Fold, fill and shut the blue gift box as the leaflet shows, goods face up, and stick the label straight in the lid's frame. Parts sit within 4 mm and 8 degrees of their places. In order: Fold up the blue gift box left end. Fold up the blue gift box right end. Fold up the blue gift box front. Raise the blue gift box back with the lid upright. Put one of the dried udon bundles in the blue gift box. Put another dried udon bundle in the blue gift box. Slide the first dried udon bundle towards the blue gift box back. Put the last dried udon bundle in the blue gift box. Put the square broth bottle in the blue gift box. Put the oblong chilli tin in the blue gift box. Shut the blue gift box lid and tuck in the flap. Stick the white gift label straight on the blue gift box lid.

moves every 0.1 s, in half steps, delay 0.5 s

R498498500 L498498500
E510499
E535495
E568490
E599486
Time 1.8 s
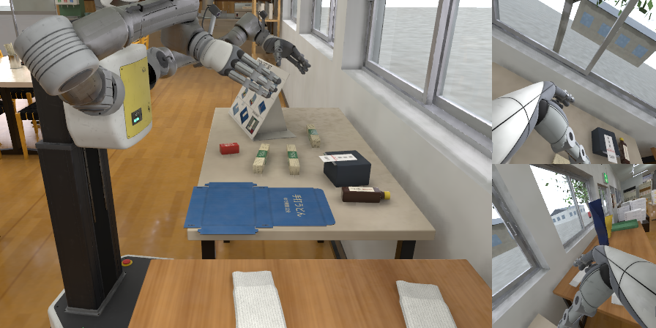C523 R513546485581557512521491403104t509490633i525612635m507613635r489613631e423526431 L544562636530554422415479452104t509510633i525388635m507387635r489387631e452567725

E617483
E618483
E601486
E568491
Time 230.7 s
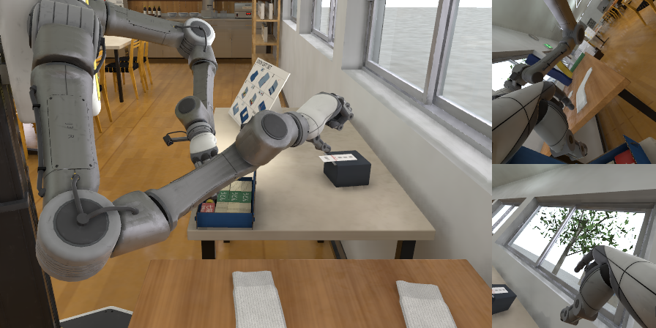C523 R549570468555560559553421531052t511505634i516598636m506547581r489544571e444577376 L483611482538585464491542591045t512492634i517408636m507453580r489456572e461537597

R447564506494490533500 L539448525482442522500i500501500e501526471
R443560504490486532500 L544452531490444532500t500501500i501502500e522504469
R440558502489484534500 L547456538497448539500t500495499i501507499m500500499r500500498e536482469
R438560501490484535500 L548460543504458547500t500499500i500500499m500499500r500500499e547456479
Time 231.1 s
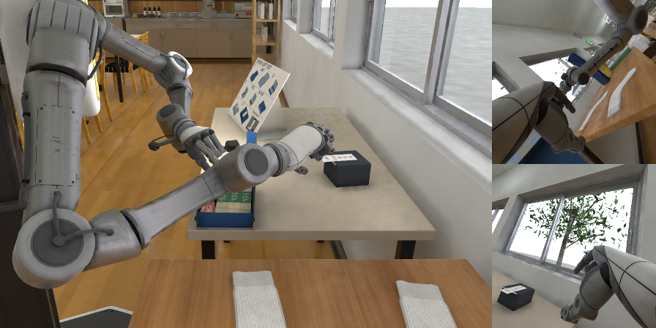C523 R540586470544560567568430519049t511507634i516596636m506547580r490544571e432587382 L485601487557569455469569565032t513483634i516417636m507453580r489456572e439564611

R437562499493482534500 L545466547508466555500t500498500i499498500e551436490
R440562502496482534500 L540476550507476559500m500500501r500500501e548422502
R443560501497484532500 L536482550506484561500e541414512
R451556507501486530500 L529488542503490558500e532420513
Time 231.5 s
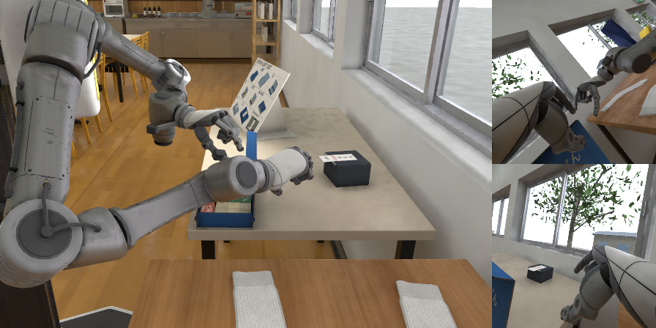C523 R527601472523571566581448528050t511506634i516596636m506547580r490544571e430580375 L494591494558576470434565537030t513483634i516419635m507453580r489456572e438570606

R463548511503490527500 L520494534499494553500e524430512
R474538513501492523500 L514502525498498545500e517450504
R482528515502492518500 L508508516498500538500e513466499
R491518513502494511500 L503508510497500525500
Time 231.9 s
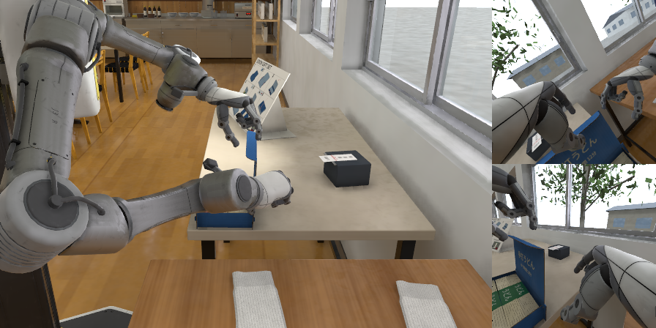C523 R513615472496576564587471540050t511506634i516596636m506547580r490544571e436566366 L503586504527595483407531522028t514480634i516418635m507453580r490456571e448558605

R495506507501498506500 L501502506499500512500
hold
L496496499
hold
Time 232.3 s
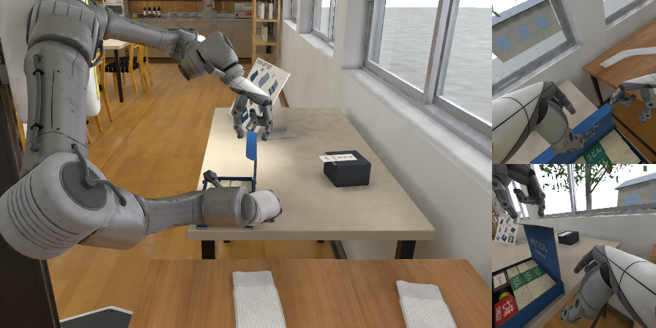C523 R505625474477573565588487546050t511506634i516596636m506547580r490544571e445560365 L507587511491598483402494519028t514480634i516418635m507453580r489456571e453544608

hold
R499500502
hold
R497500505 L497504500
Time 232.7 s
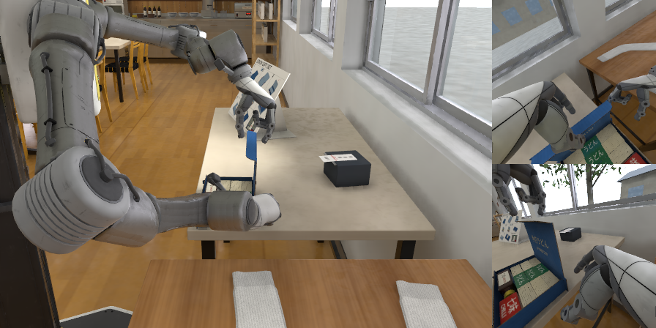C523 R505627475473571565588490547050t511506634i516596636m506547580r490544571e450558365 L507587512483597482403486519028t514480634i516418635m507453580r489456571e454541608

R495504511 L496518499499500502500
R495508518 L494530501500500503500
R495510521 L492534501502500504500
R495510521 L484530501
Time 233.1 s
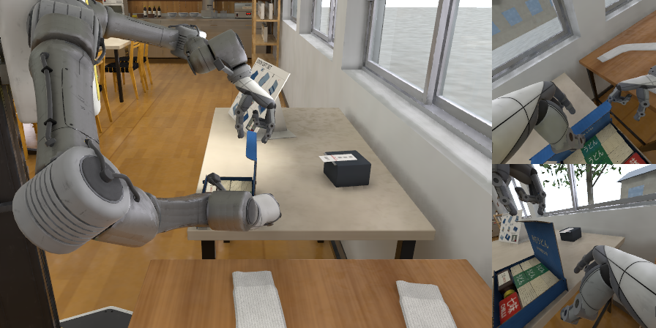C523 R505627475473571565588490547050t511506634i516596636m506547580r490544571e450558365 L507587512483597482403486519028t514480634i516418635m507453580r489456571e454541608

R495510521 L469518502499500502500
R495510521 L456506503
R495510521 L452502503
R495512521 L447504502i501501500
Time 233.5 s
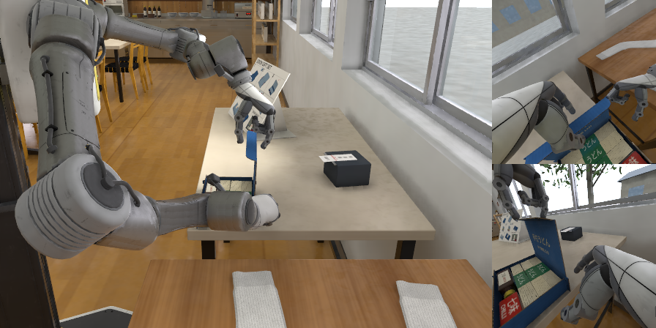C523 R504629478473571565588490547050t511506634i516596636m506547580r490544571e449561367 L506592511481597482403484519028t514480634i516418635m507453580r489456571e453543607

R496510519 L443510501e486510512
R495508518 L440518502e484516513
R492506514 L440528502500500497500
R491504509 L443536501499500494500i500502500
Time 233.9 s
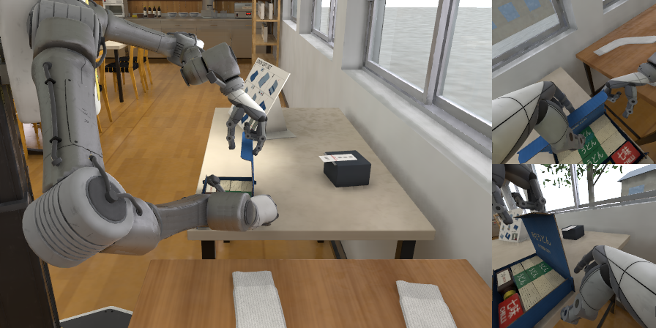C523 R504631482473571565588490547050t511506634i516596636m506547580r490544571e449566370 L500596512480596482403484519028t514480634i516418635m507453580r489456571e451547608

R491502506 L453542501500500493500i500502500
R490500503 L466546500499498492500
R492500501 L476544500499498492500
R490498503 L484540501499498492500
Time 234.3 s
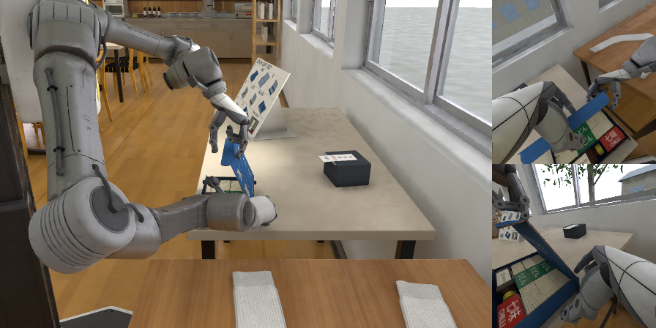C523 R503634486473571565588490547050t511506634i516596636m506547580r490544571e448571373 L488599512481596482403484518029t514480634i516417635m507453580r489456571e447550611

R492498504 L492534501500498493500
R492498504 L496526502499500494500
L499516502
Li500499500
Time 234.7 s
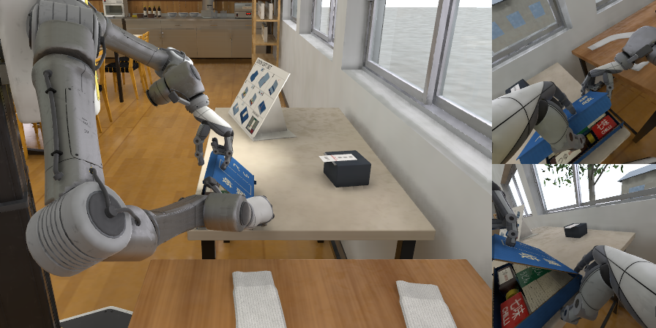C523 R502634487473571565588490547050t511506634i516596636m506547580r490544571e447573373 L480608512487597481402490517028t514480634i516419635m507453580r489456571e440561613

Rm500499501
L497500500
Rm501499501
hold
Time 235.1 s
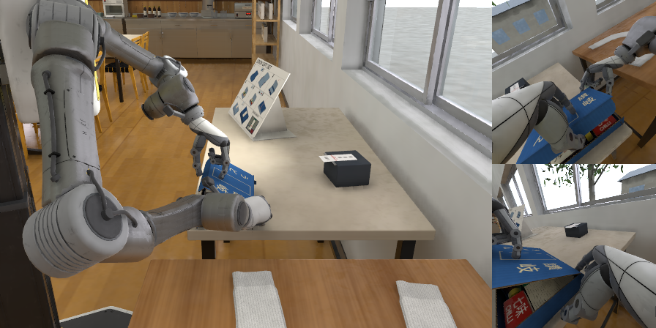C523 R500635488473571565588490547050t511506634i516596636m506548580r490544571e446574374 L479615512492598481402495517027t514480634i516419635m507453580r489456571e435568612

Li499499500
R496500502
L497502500500498497500
Rm499500500 L497512500498496486500e481520499
L497522500496494478500
Rm499500499 L494526501496494475500
L494528501496494475500i500501500
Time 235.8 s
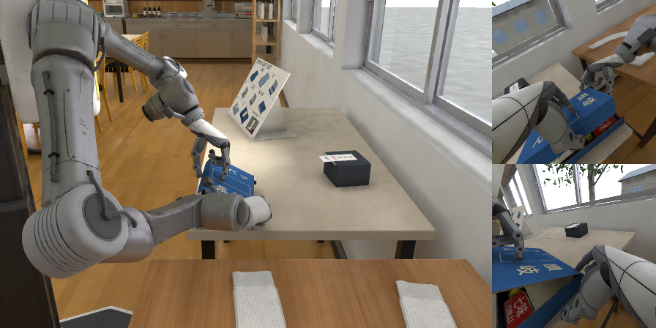C523 R500634488473571565588490547049t511506634i516596636m507547581r490544571e446574374 L479615512492598480402495517028t514480634i516418635m507453580r489456571e435569612

Rm500500499 L493526500496496478500
L493520500497498483500
L494512501t501497500i501500500
L497506500498498496500
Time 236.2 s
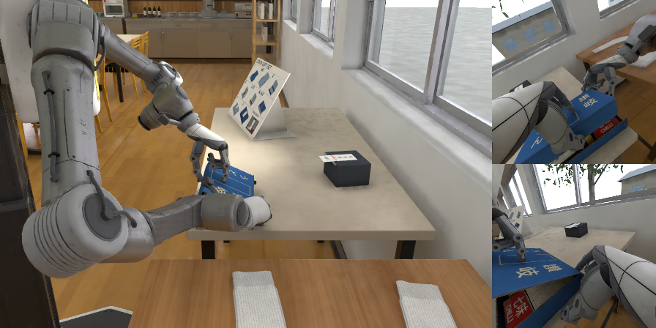C523 R500635487473571565588490547049t511506634i516596636m507547581r490544571e445574374 L479618512503598479401506514029t513481634i516418635m507453580r489456571e431573612

Lt500498500
Lt500495500i500504500m500500499r500500499
Rm500500501 Lt501490499i501509499m500500497r500500497
Lt501485498i501514498m500500496
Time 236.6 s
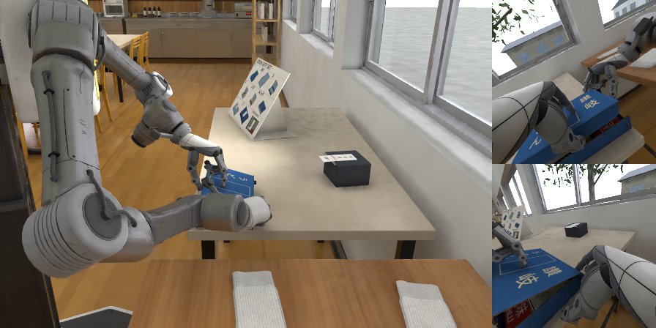C523 R500635487473571565588490547050t511506634i516596636m506547580r490544571e446574374 L479623511517596477403520511030t513482634i516418635m507453580r489456571e422581611

Lt501487498i501512498r500500497
Lt501491499i501508499m500500497r500500497
Lt500495499i500505499m500500497r500500497
Lt500496500i500504500m500500497r500500497
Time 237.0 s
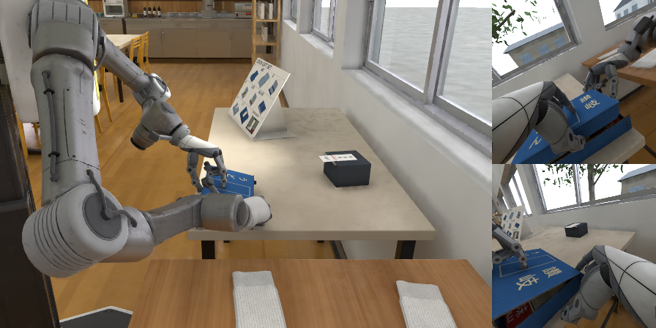C523 R500635488473571565588490547050t511506634i516596636m507547580r490544571e446574374 L479623511518596476403521510030t513482634i516419635m507453580r489456571e420583611

L496502499501500498500t500498500i500502500m500500497r500499498
L493506500501500496500t500499500i500501500m500499499
L493508500499500494500m500500501r500500501
L493506500t500499500i500501500m500500503r500500503
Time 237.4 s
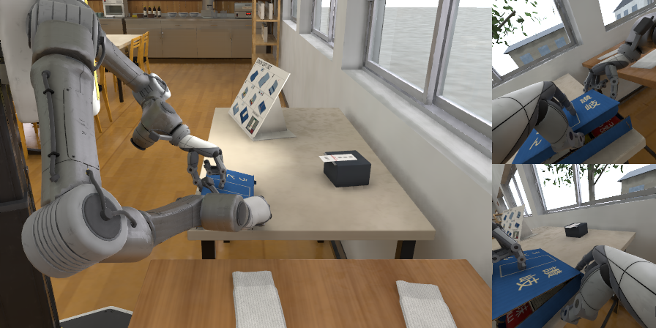C523 R500635487473571565588490547050t511506634i516596636m507547580r490544571e446574374 L479623511519595476403521510023t514477634i517422635m507453575r490456567e420583611

Li500501500m500500503
Li500501500m500500503r500500503
Lt500499500i500501500
Lm500500502r500501502
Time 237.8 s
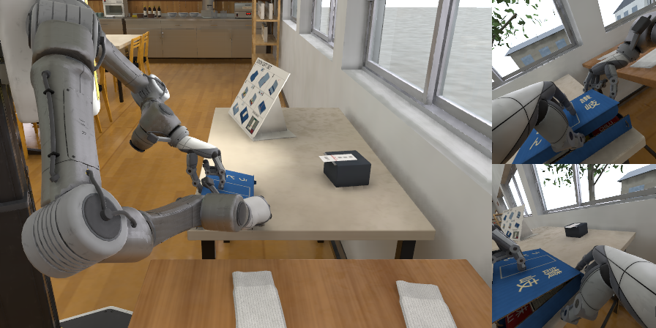C523 R500635487473571565588490547050t511506634i516596636m507547580r490544571e445574374 L478624511521595477403524510025t514479634i516422635m507453572r490455564e419584611

hold
Lm500500502
hold
L499500502500500503500
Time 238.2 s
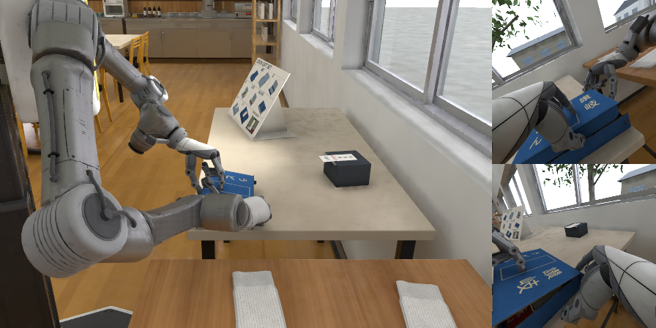C523 R500635487473571565588490547050t511506634i516596636m507547580r490544571e445574374 L478624511521595476404524510027t514480635i516421635m507453576r490456568e418585611

Rm501499500 L499500502500502510500r500500501e520484502
L499500502501504516500
L499502502503504517500
L497500500504502512500i500501500
Li500499500
